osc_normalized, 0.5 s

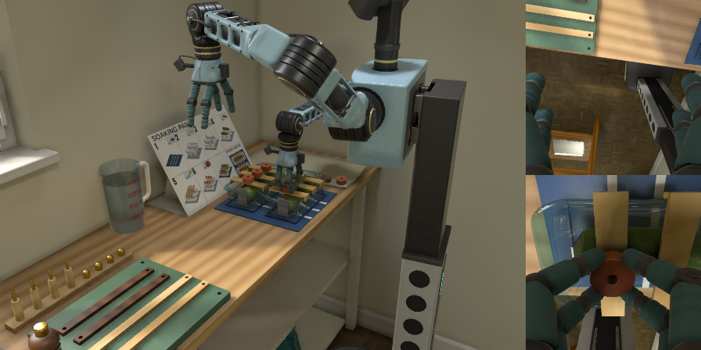R 351 -65 105, 0 0 -100, -9 -100 0, 13, tips 19 -14 129, 19 15 129, -19 14 129, -19 -16 129. L 385 341 465, 0 0 -100, 0 -100 0, 112, tips 19 66 131, 19 -66 131, -19 -66 131, -19 66 131. Base. Camera -217 1338 824, 39 -83 -41, -91 -42 -2

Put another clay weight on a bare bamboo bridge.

[0.000, 0.000, 0.000, 0.000, 0.000, 0.000, 0.63, 0.006, -0.116, 0.040, -0.006, 0.195, 0.096, -0.006, 0.183, 0.089, -0.006, -0.217, 0.114, 0.000, 0.000, 0.000, 0.000, 0.000, 0.000, -1.00, 0.000, 0.000, 0.000, 0.000, 0.000, 0.000, 0.000, 0.000, 0.000, 0.000, 0.000, 0.000, 0.000, 0.000, 0.000]
